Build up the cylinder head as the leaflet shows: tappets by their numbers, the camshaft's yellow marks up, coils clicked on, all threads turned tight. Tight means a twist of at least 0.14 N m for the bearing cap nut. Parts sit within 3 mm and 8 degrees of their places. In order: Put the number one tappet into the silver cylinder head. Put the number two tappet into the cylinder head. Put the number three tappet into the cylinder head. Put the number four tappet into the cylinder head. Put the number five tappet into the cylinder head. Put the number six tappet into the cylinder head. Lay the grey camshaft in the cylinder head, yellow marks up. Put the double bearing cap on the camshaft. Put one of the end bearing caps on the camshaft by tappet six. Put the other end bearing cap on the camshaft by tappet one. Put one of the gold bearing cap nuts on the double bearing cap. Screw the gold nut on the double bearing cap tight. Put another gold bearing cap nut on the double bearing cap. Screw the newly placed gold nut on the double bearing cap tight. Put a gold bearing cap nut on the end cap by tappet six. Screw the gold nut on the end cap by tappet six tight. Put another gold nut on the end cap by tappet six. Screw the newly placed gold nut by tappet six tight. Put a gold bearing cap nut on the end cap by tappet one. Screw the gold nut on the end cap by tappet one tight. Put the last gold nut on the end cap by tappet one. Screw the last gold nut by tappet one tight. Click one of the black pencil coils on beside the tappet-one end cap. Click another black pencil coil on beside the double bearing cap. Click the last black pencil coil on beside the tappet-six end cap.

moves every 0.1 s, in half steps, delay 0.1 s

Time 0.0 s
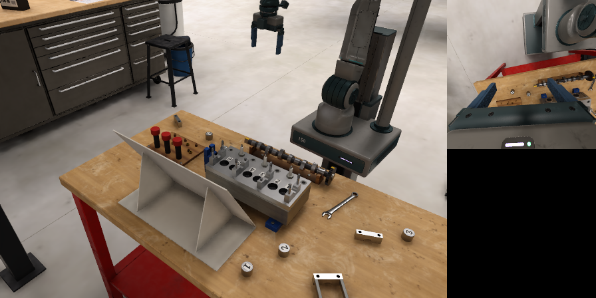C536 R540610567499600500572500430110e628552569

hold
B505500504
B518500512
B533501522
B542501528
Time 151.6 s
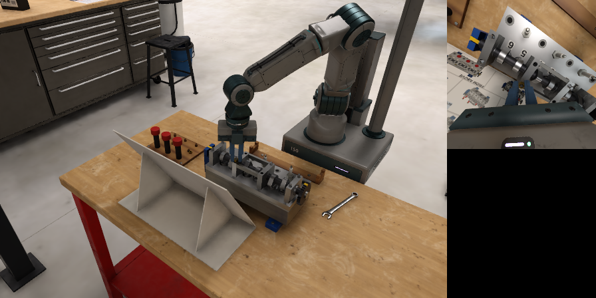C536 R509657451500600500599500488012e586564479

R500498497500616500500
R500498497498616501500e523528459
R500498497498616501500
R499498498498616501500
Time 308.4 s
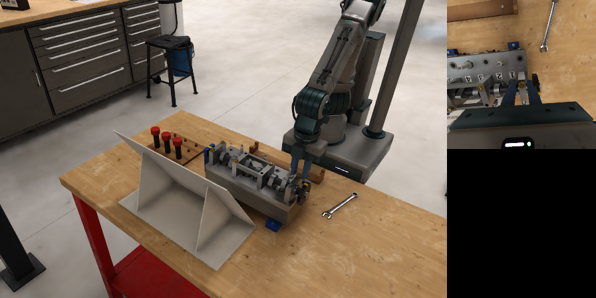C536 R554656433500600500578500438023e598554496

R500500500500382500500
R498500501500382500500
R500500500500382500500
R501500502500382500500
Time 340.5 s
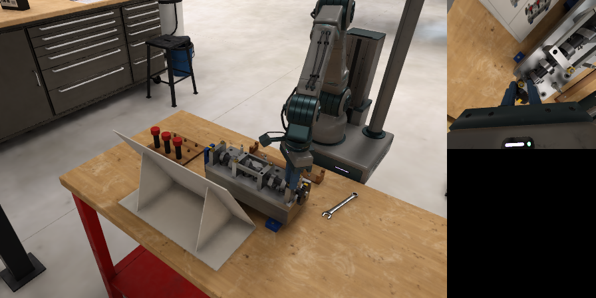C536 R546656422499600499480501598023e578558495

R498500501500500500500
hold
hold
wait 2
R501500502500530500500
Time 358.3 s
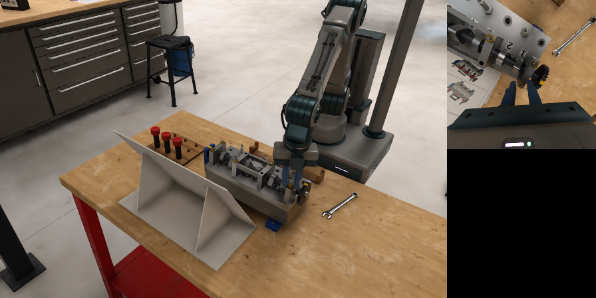C536 R546656423500600499600500507023e584558491

R498500501500382500500
R500500500500382500500
R500500500500384500500
R500502500500384500500e490502504
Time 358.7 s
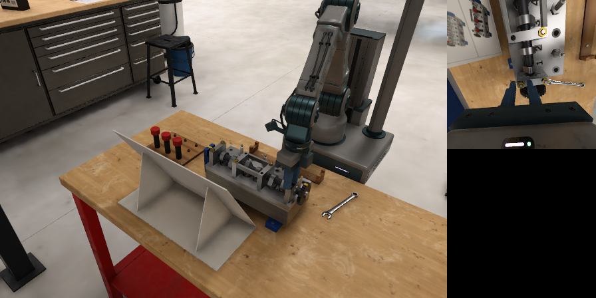C536 R546656422500600499558501582023e580558493

R500500500501390502477
R502500499500430500500
R501500502500476500500
hold
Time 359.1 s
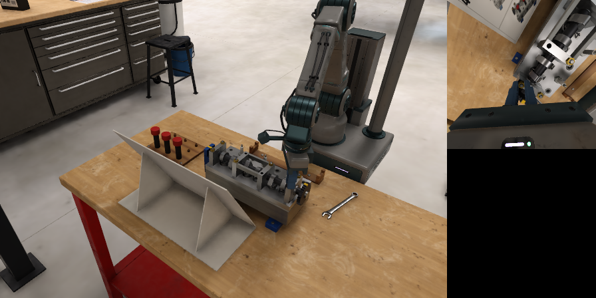C536 R546656422500600499498501600012e578558494

hold
hold
R500500503500530500500
R500500503500562500500
R500500503500590500500
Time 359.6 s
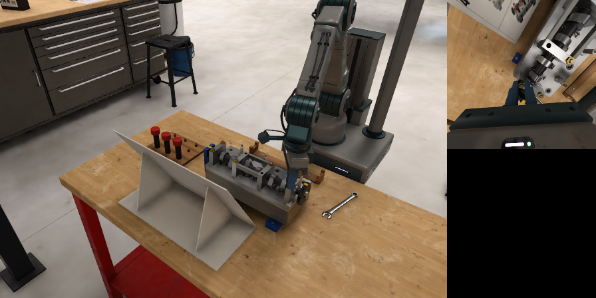C536 R546656422500600499506501600012e579558494

R500500503500610500500
R500500503500618500500
R500500503500618500500
R500500503500618500500
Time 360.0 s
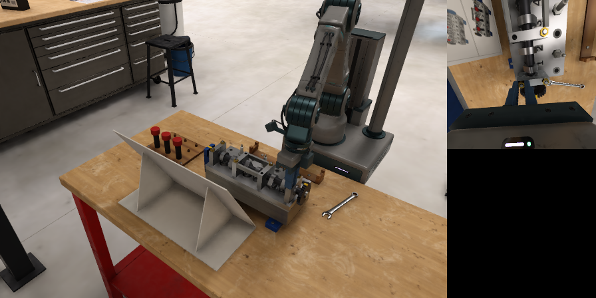C536 R546656422500600499573501569012e581558493

R500498503500620500500
R500498503500620500500
R500498503500618500500
R500498503500618500500
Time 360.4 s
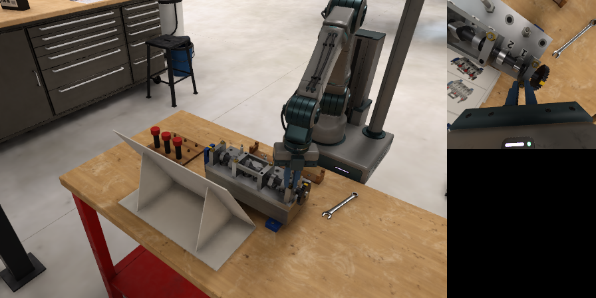C536 R546657422500600499599500487012e585558491

R500498503500620500500
R500498503500620500500
R500498503500620500500
R500498503498618501500
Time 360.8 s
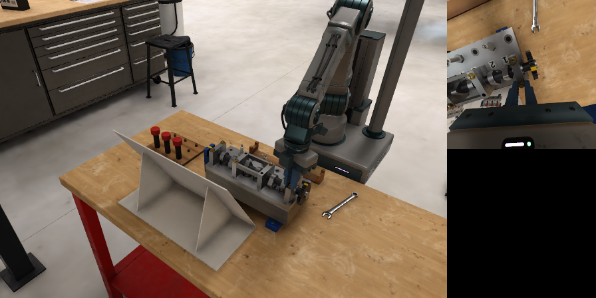C536 R546657422500600500553500415012e588558489

R500498503498618501500e525502489
R500498503499620498500
R500498503499620498500
R500498503500618500500
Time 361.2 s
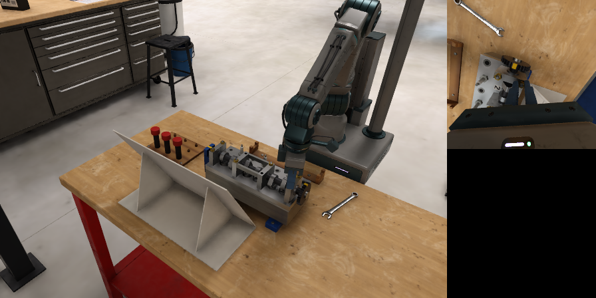C536 R546657422500600499468499405012e593559487

R500498503500618500500
R500496503500620500500
R500496503500620500500
R498496501498618501500
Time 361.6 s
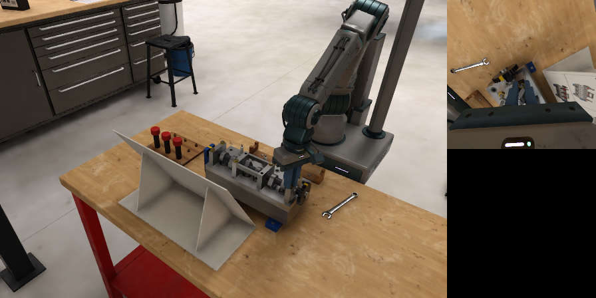C536 R546657422500600499407500464012e597560484

R498496501498612501500
R498496501500584500500
R498496501500550500511
R498496501500524500500
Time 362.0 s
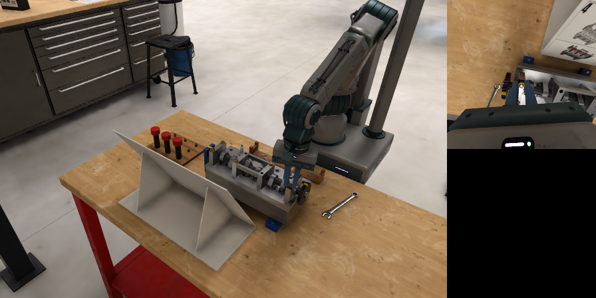C536 R546657422500600499408501540012e602562481

hold
hold
hold
hold
R501500502500460500500
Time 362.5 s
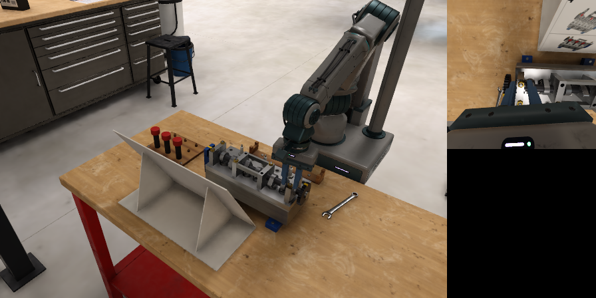C536 R546657422500600499413501550023e602562480

R500500500501418502500
R500500500501394502500
R500500500500386500500e481492514
R500500500500384500500
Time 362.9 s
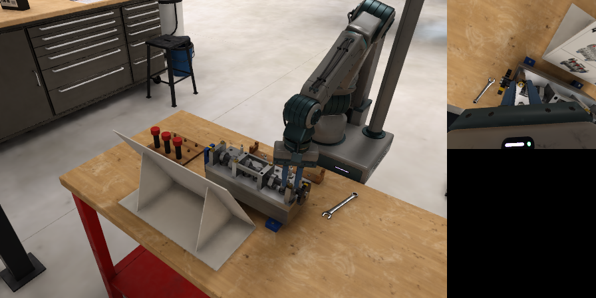C536 R546657423499600500401500512023e599561483

R500500500500382500500
R500500500502382499500
R498500501502382499500
R500500500500382500500
